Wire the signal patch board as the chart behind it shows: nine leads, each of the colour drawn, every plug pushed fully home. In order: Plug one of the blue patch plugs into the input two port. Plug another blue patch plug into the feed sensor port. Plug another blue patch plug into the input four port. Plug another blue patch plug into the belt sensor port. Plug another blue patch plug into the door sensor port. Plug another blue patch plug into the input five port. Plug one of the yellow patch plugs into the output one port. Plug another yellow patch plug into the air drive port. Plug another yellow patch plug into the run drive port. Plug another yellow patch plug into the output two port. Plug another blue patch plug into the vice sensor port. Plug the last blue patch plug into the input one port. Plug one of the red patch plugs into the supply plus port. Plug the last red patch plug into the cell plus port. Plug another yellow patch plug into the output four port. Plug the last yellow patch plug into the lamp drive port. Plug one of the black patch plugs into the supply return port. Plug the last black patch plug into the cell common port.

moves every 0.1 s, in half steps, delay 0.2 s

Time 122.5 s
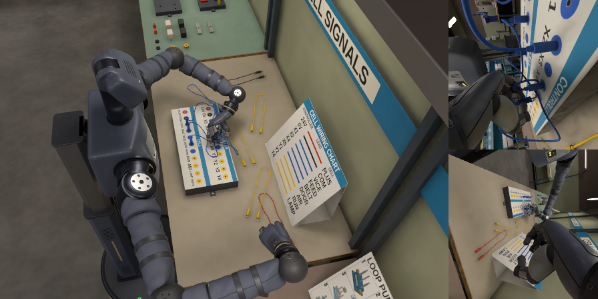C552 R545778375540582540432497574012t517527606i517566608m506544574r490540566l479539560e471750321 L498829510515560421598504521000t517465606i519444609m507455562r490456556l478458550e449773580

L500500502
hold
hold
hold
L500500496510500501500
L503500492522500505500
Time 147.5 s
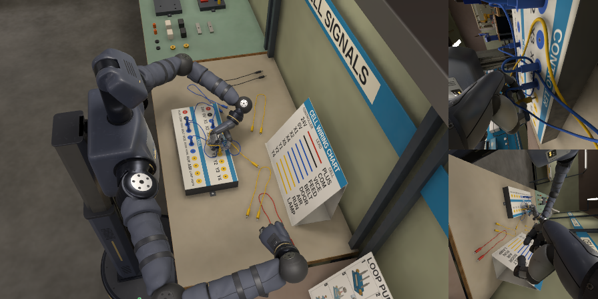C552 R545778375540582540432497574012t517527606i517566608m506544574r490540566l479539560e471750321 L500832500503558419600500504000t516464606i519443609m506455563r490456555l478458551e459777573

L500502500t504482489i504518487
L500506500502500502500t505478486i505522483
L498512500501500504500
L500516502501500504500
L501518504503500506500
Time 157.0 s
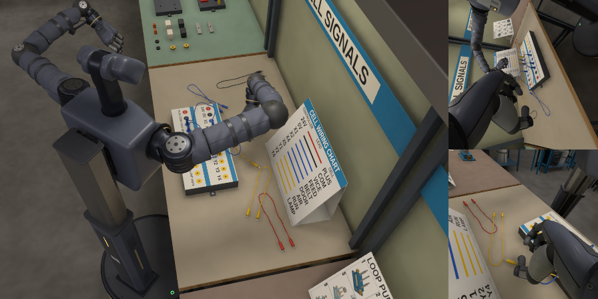C552 R535818503534589471434500425012t517527606i517566608m506544574r490540566l479539560e542744471 L390778600552582523455503589012t518472607i517433608m506457575r490460566l478461560e313748550

R498578500
R500548500e493534507
R500520500e498516500
Re503506494
hold
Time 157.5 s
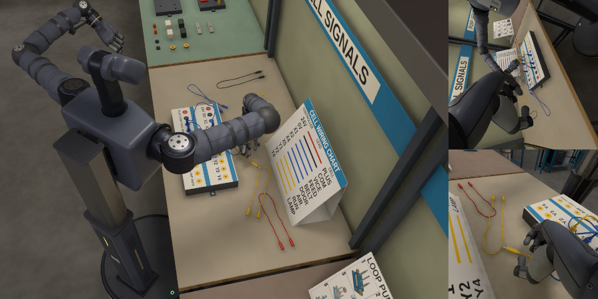C552 R535839503534589470435500424012t517527606i517566608m506544574r490540566l479539560e540755475 L390778600552582523455503589012t518472607i517433608m506457575r490460566l478461560e313747550

hold
R501504492
R505516478
R507526473
R507534473
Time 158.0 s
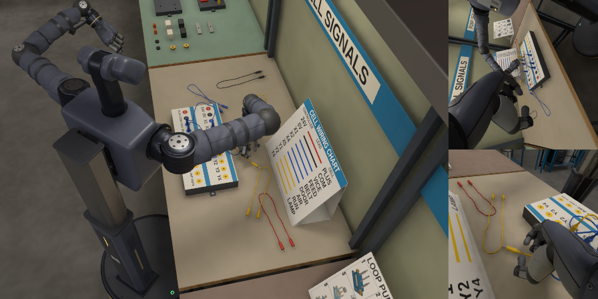C552 R535840502535589471435500424012t517527606i517566608m506544574r490540566l479539560e541756473 L390778600552582523455503589012t518472607i517433608m506457575r490460566l478461560e313748550

R504538480
R503534490500502500500
R500528496
R500522500
R500514500
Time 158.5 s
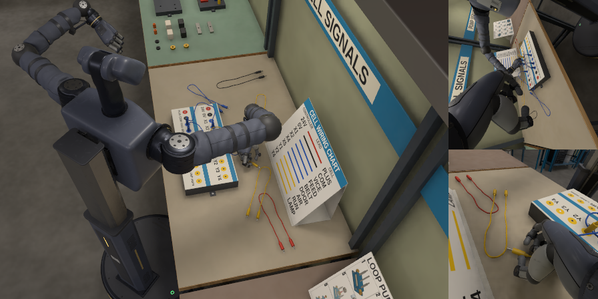C552 R537849497534589470434500425012t517527606i517566608m506544574r490540566l479539560e541761472 L390778600552582523455503589012t518472607i517433608m506457575r490460566l478461560e313748550

hold
hold
Rt500505500i500495500
hold
Ri500495500
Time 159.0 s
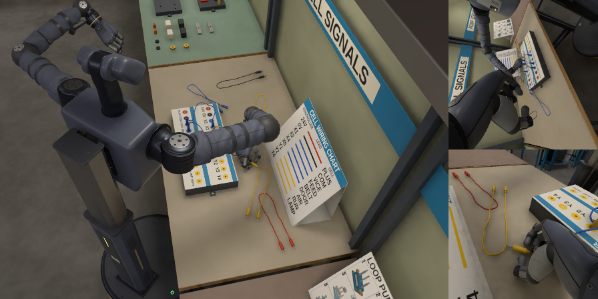C552 R536851497534589470434500425012t517528606i517566608m506544574r490540566l479539560e541762472 L390778600552582523455503589012t518472607i517433608m506457575r490460566l478461560e313748550

Ri501495500
Rt500501500i501495500
Rt500502500i501495500
R500502500t500503500i500495500
Rt501500500i500499499
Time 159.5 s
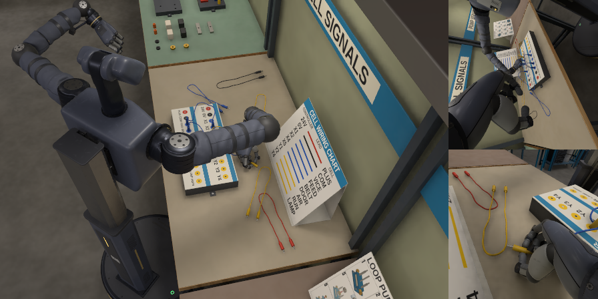C552 R536851497534589470434500425003t517533606i519558608m506544574r490540566l479539560e541762472 L390778600552582523455503589012t518472607i517433608m506457575r490460566l478461560e313748550

Rt501508496i502492495m500500498r500500498l500501498
Rt502516492i503486491m500500497r500500497l501500497
Rt502519489i503482488m500500497r500500497l501500497
Rt502517491i503484490m500500497r500500497l501500497
Rt502519489i503482488m500500497r500500497
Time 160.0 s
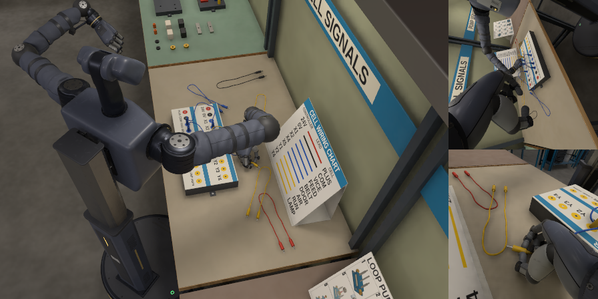C552 R536852497534589470434500425000t518535606i519556607m506544572r490540564l479539558e541762472 L390778600552582523455503589012t518472607i517433608m506457575r490460566l478461560e313748550

Ri504482488m500500497r500500497l500500498
Rm500500497r500500497l500500498
R500494500m500500497l500501498
R500468500t502518490i504483489m500500497r500501497l500501498
R498436500t501516491i503485490m500500497l500501498
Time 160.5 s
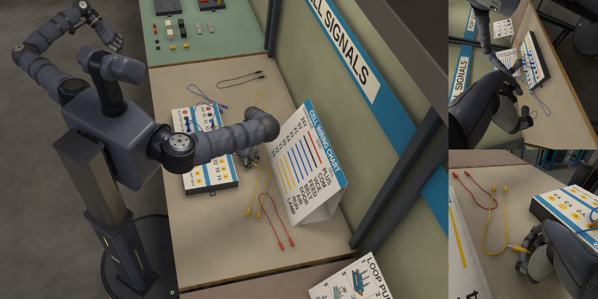C552 R536851497534589470434500424000t518535606i519555608m507544567r490540560l479539554e541762472 L390778600552582523455503589012t518472607i517433608m506457575r490460566l478461560e313748550

R490408497t501511494i502489493m500500497r500501498l500501498
R478392495500500502500t501508496i502492495r500501498
R463386493507498511500t501509495i500490494m500501498l500501499e519432462 Le500498500
R447388491513496522500t502512494i498489493m500501499r500502499
R431404487520496531500t502513492i500488492
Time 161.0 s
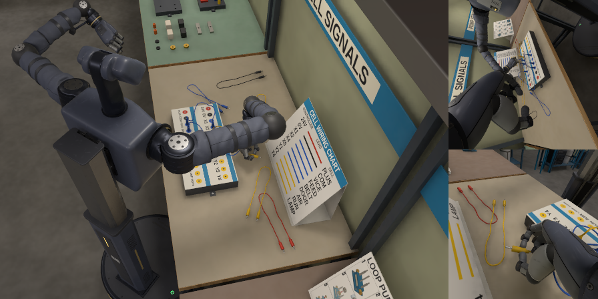C552 R533830497533590472435500424000t517535607i522555608m507544563r490541556l478541551e546747464 L390778600552582523455503589012t518472607i517433608m506457575r490460566l478461560e313748550

R420428482524494537500t502515491i499486491
R414450481527494542500t503516490i499485490
R411470483527494542500t504517490
R413486485527494542500
R413496485527494542500
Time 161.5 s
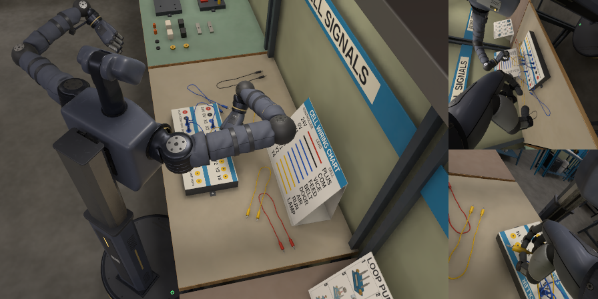C552 R511809493504600495440498420000t517535606i519555608m507545562r490543556l478542551e550741448 L390778600552582523455503589012t518472607i517433608m506457575r490460566l478461560e313748550

R413506485527492544500
R415516486527492544500e504528466
R419528486527494542500e502534470
R423542486527494542500e501542472
R433560488527494540500
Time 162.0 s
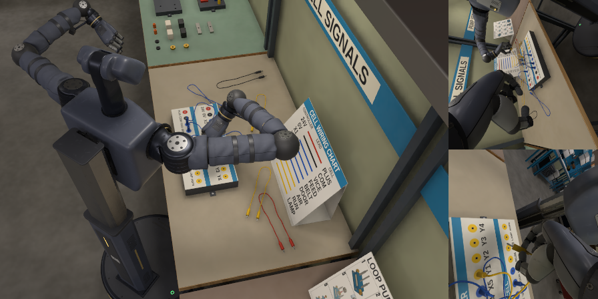C552 R487810491467593519446498416000t518535606i519555608m507545562r490543556l478542551e551748439 L390778600552582523455503589012t518472607i517433608m506457575r490460566l478461560e313748550

R449572490522496533500
R470568494514498520500
R486552498
R494532499
R498518500t502512494i502488493
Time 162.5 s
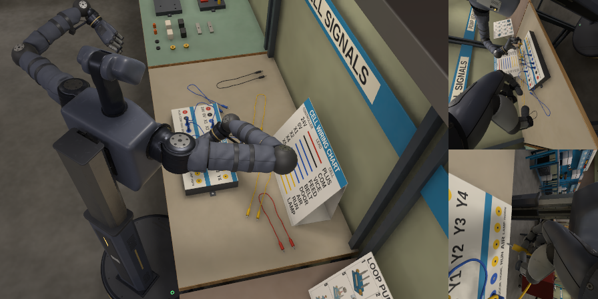C552 R472825489443576533450500413000t518535606i519555608m507545562r490543556l478542551e550760436 L390778600552582523455503589012t518472607i517433608m506457575r490460566l478461560e313748550

R498508500t501507497i501492496
R500504500
hold
Rt501508496
hold
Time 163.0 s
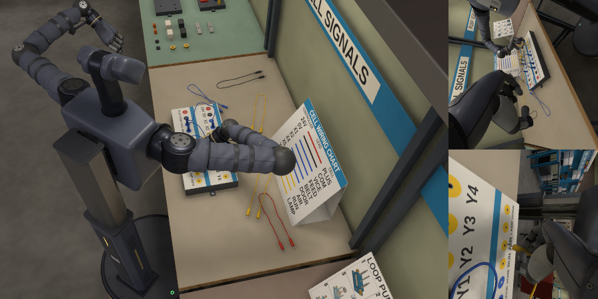C552 R472829489443576533450500413000t518535607i519555609m507545562r490543556l478542551e550761437 L390778600552582523455503589012t518472607i517433608m506457575r490460566l478461560e313748550

hold
R500502502 Le502512502
R497506506
R495506505
R496504503
R496504500
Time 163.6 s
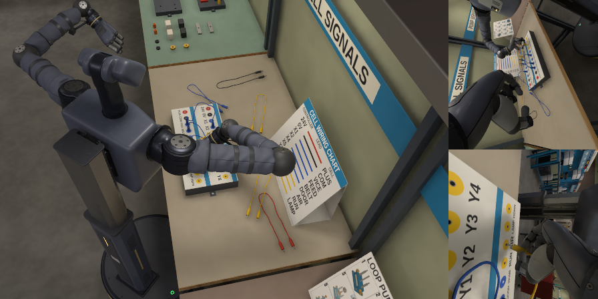C552 R471830490443576533450500413000t518535606i519555609m507545562r490543556l478542551e550763438 L390778600552582523455503589012t518472607i517433608m506457575r490460566l478461560e313749551

R494504497
R492504499
R492506499
R492506499
R492504501
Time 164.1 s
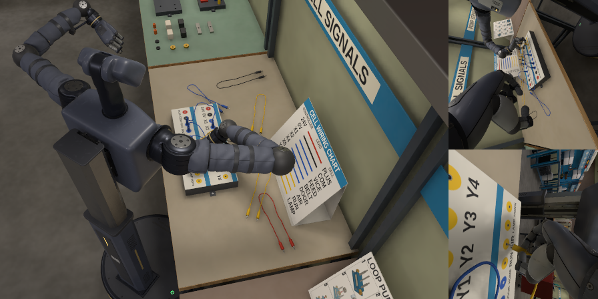C552 R469831490443576533450500413000t518535606i519555609m507545562r490543556l478542551e550764439 L390778600552582523455503589012t518472607i517433608m506457575r490460566l478461560e313749551

R498504502
R506504501502500502500
R508502499507500511500
R509500495511500522500
R509498493515500526500
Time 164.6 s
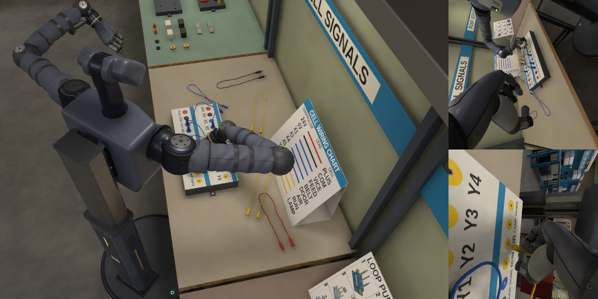C552 R469832490441573534450500413000t518535606i519555609m507545562r490543556l478542551e550765438 L390778600552582523455503589012t518472607i517433608m506457575r490460566l478461560e313749551

R509498493515500524500i502491495
R511498493508500515500i502492495
R511500491t501509495i502491494
R513502492t501508496i501491495
R511502493500500500500t501509495i501490494
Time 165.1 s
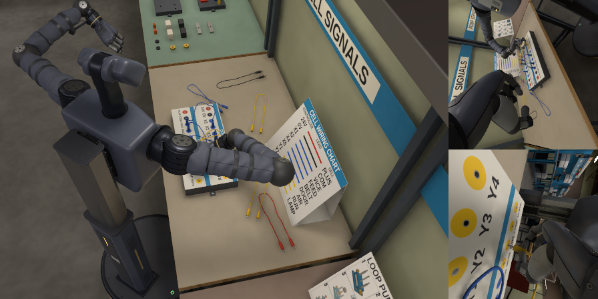C552 R471831488430559540450500413000t518535606i520556609m507545562r490543556l478542551e549767430 L390778600552582523455503589012t518472607i517433608m506457575r490460566l478461560e313749551

R508504497t502511494i502489493
Rt502513493i503488492
R500504500t502514492i503486491
Rt503516491i504485490
R500504500i504484489
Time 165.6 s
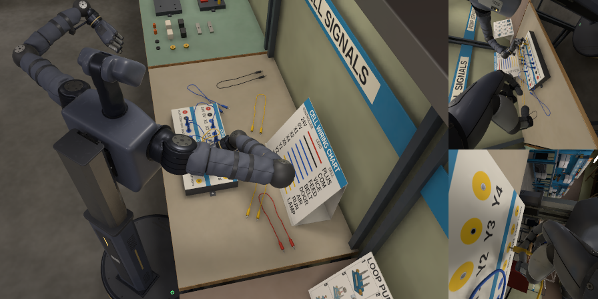C552 R473831487430558540450500413000t517535606i518556609m507545562r490543556l478542551e549767429 L390778600552582523455503589012t518472607i517433608m506457575r490460566l478461560e313749551

hold
hold
R500508500498500500500t503519489i504482487
R502514500494500499500t504521487i505480485
R502516500494500501500t504522486i505479484
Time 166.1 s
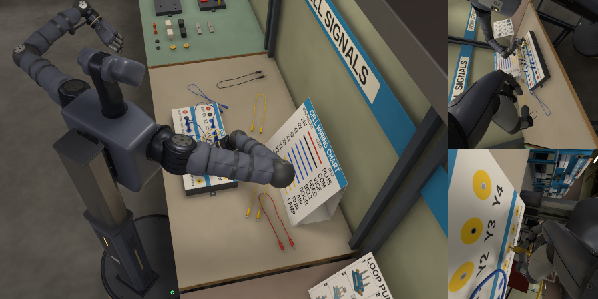C552 R473832488430559540450500413000t517535606i518556609m507545562r490543556l478542551e549767429 L390778600552582523455503589012t518472607i517433608m506457575r490460566l478461560e313749551

R502516500494500501500
R504518500492500499500
R504518500492500499500
R504518499492500499500
R502516498492500499500
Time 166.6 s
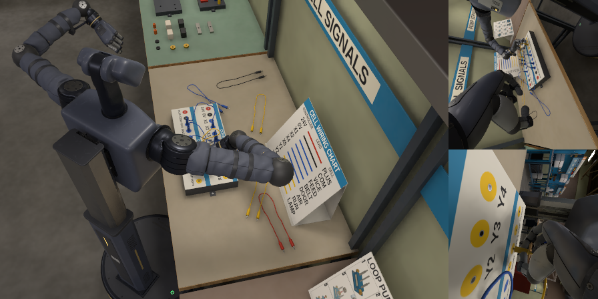C552 R473834488429561536450494413000t516535606i518556609m507545562r490543556l478542551e549768431 L390778600552582523455503589012t518472607i517433608m506457575r490460566l478461560e313749551

R502512500494500501500
R504512500
R504512499502500498500
R504514497506500499500
R504514499510502499500
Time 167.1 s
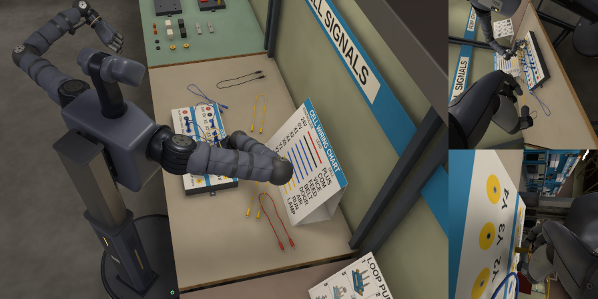C552 R473835488429561535451492413000t516535606i518556609m507545562r490543556l478542551e549769432 L390778600552582523455503589012t518472607i517433608m506457575r490460566l478461560e313749551

R504514500512502499500
R502516500506500499500
R500514500498500498500
R500512498496500500500
R498508498
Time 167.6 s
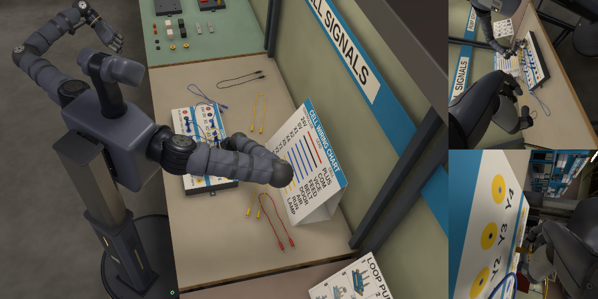C552 R473835487430560538450497413000t515535606i518556609m507545562r490543556l478542551e549769430 L390778600552582523455503589012t518472607i517433608m506457575r490460566l478461560e313749551

hold
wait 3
R500504498t503512494i503488493
R500500500t500499500i500499500
Rt500498500i500501500
R500496498t500497501i500503500
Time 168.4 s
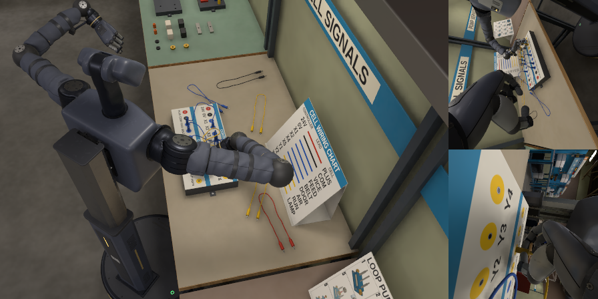C552 R473835487429560538450496413000t515535606i518556609m507545562r490543556l478542551e549769430 L390778600552582523455503589012t518472607i517433608m506457575r490460566l478461560e313749551

R507478495t500496501i500504499
R518454488t500493500i499510499m500499503r500499502l500499501
R533432480496502498500t501493500m500499506r500498506l501498505
R546420469491504493500t502498500m500500507r500498506l500499504e501448442
R559420459480510483500i500501500m500500506r500497504l501498504e496442431
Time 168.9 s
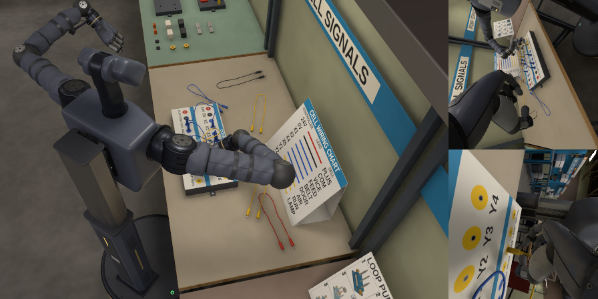C552 R477826485430561538449496414013t515527606i518566608m507544565r490541558l478540553e549763424 L390778600552582523455503589012t518472607i517433608m506457575r490460566l478461560e313749551

R568430452469518476500m500500506r500499503l501499504
R568448452463522471500l501500504
R568464454461522471500r500500502
R566476454459522471500r500500502
R564486455460522469500l500500501
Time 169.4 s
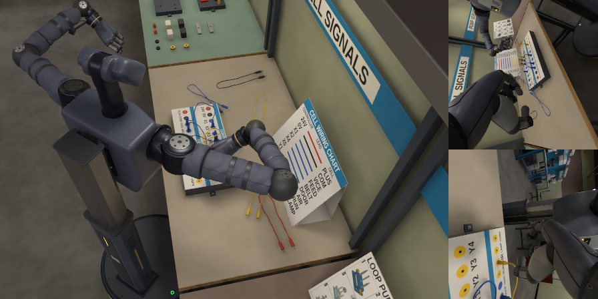C552 R496810472452583528434486426013t517527607i517567608m507544574r490539564l479539559e546752406 L390778600552582523455503589012t518472607i517433608m506457575r490460566l478461560e313749550

R562494457460522469500r500501501
R561500459460522469500
R561508461461522469500
R559516461461522469500
R557524463460522469500
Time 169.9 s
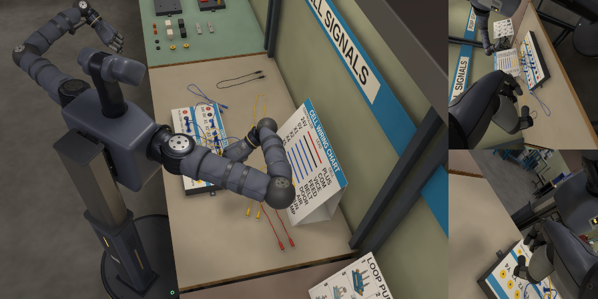C552 R514809459481598501416484448013t517528607i518567608m507544574r490540566l479539560e544750399 L390778600552582523455503589012t518472607i517433608m506457575r490460566l478461560e313749550

R555534462460522469500
R553552466461522469500
R548570470463520471500
R537584476471516476500
R526590485480512481500e515512540
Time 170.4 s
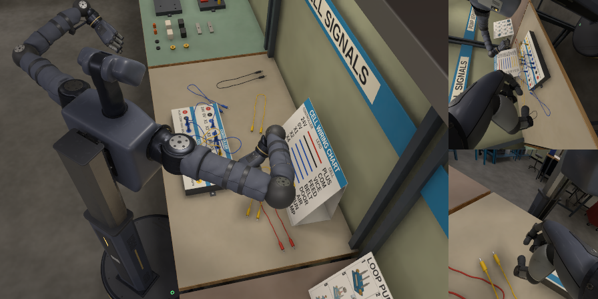C552 R530821448505594465404494471013t517528607i518567608m507544574r490540566l479539560e545752403 L390778600552582523455503589012t518472607i517433608m506457575r490460566l478461560e313749550

R513578492489506489500e511514538
R506560497
R500534498
hold
hold
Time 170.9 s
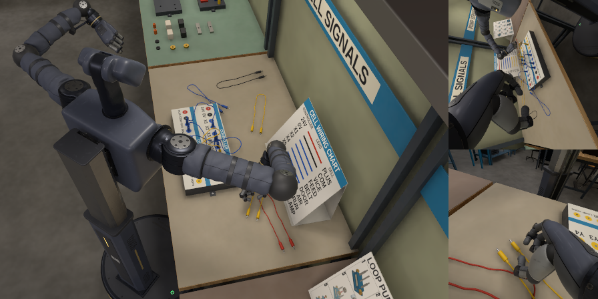C552 R534839445510589455403500477013t517528607i518567608m507544574r490540566l479539560e548756411 L390778600552582523455503589012t518472607i517433608m506457575r490460566l478461560e313749551

hold
R491508489
R481520477500502500500
R477530473500504502500
R481536475500506502500
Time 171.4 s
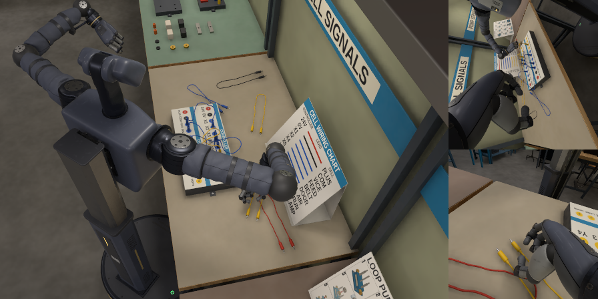C552 R532841443510589456403500478013t517528607i518567608m507544574r490540566l479539560e547756409 L390778600552582523455503589012t518472607i517433608m506457575r490460566l478461560e313749551

R488538484
R495534493502502500500
R498528498
R498520498
R498510498
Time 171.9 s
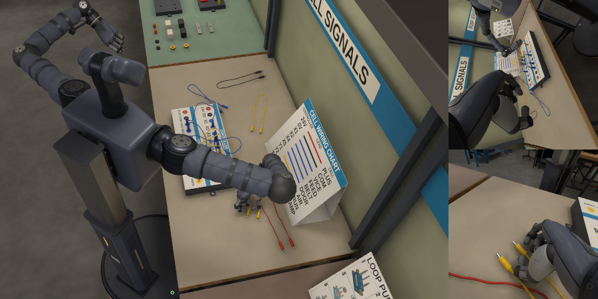C552 R529851439508589456402500481013t517528607i518567608m507544574r490540566l479539560e547759410 L390778600552582523455503589012t518472607i517433608m506457575r490460566l478461560e313749551

R500504500i500500499
hold
hold
R500504498t500504500i500496500
Rt500505500
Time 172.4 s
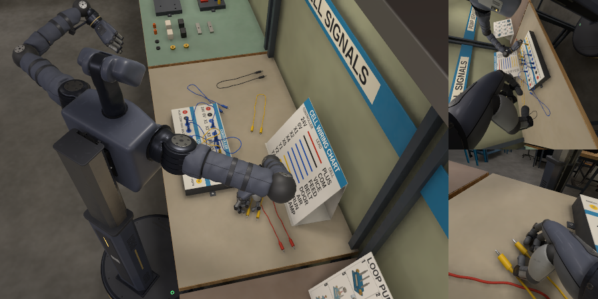C552 R529851439509589456402500481013t518528606i518567607m507544574r490540566l479539560e547759410 L390778600552582523455503589012t518472607i517433608m506457575r490460566l478461560e313749551

Ri500496500
Ri500496500
Ri500496501
Rt499502501i500496501
Rt499503500i500496500
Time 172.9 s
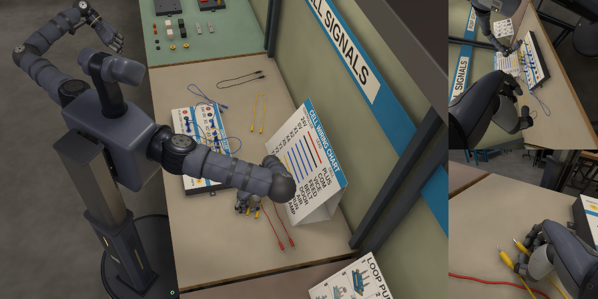C552 R529852439508589456402500481005t518532606i518561607m507544574r490540566l479539560e547759410 L390778600552582523455503589012t518472607i517433608m506457575r490460566l478461560e313749551

Rt499499500i500499500
Rt500507496i501493496m500500499r500500499l500500498
Rt501514493i503487492m500500497r500500497
Rt502518491i504484490l501500497
Rt502514493i503487492m500500497r500500497
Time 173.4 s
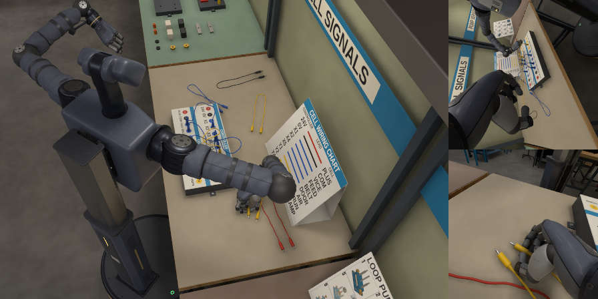C552 R529852439508589456402500481000t518535604i519557606m507544572r490540564l479539558e547759410 L390778600552582523455503589012t518472607i517433608m506457575r490460566l478461560e313749551

Rt502515492i503485491m500500497r500500497l501500498
Rm500500497l500500498
Rm500500497r500500497l500500498
R500498500m500500497l500500498
R498472500t502514492i503486491m500500497r499501497l500501498
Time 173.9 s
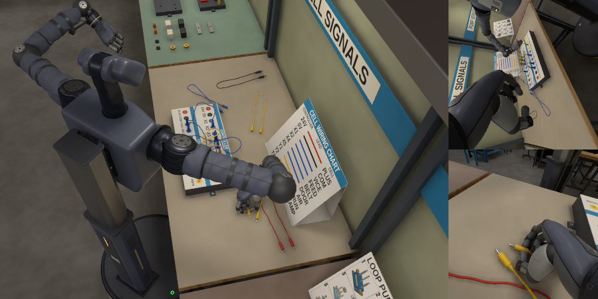C552 R529852439508589456402500481000t518536605i519557607m507544567r491540560l479539555e547759410 L390778600552582523455503589012t518472607i517433608m506457575r490460566l478461560e313749551

R498442502t502512494i503487492m500500497l500501498
R493414507t501507496i502491495m500500497r500501498l500501498
R484398516t501504497i501494496m500501498r500501498l500501498
R473392527507496505500t501506497i501492496
R461392540517492510500t502508496i502491495r499502499l500501499
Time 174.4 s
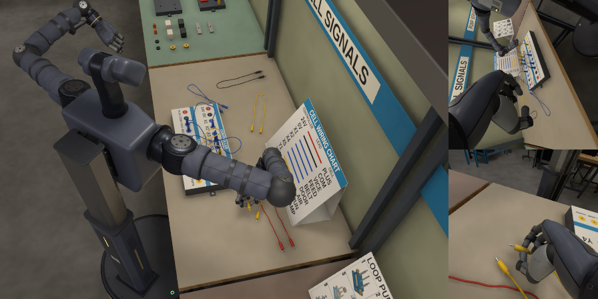C552 R527834441508590457402500481000t517536605i519557607m507544563r490541556l478541552e545754403 L390778600552582523455503589012t518472607i517433608m506457575r490460566l478461560e313749551

R445406552524486515500t501510495i502490494
R434424560532482520500t502512494i503489493
R429444568536480523500t502513493i503487492
R429460572536480523500e516494536
R429476572537480523500t502515492i502485491e517494542
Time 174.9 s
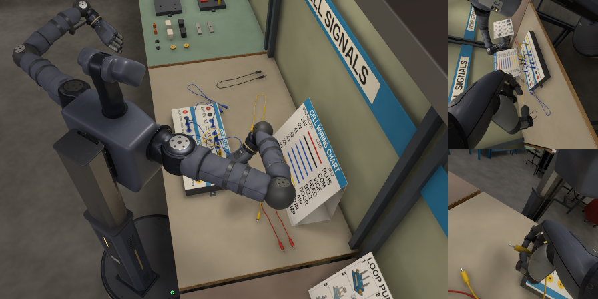C552 R512812456500598481406493466000t518536605i519557607m507545562r490543556l478542551e545751402 L390778600552582523455503589012t518472607i517433608m506457575r490460566l478461560e313749551

R429486570539480523500e515498544
R427494570539480523500e514504548
R429502570539482523500e512510554
R431510570539482523500e511510556
R431518568539480523500e509518562
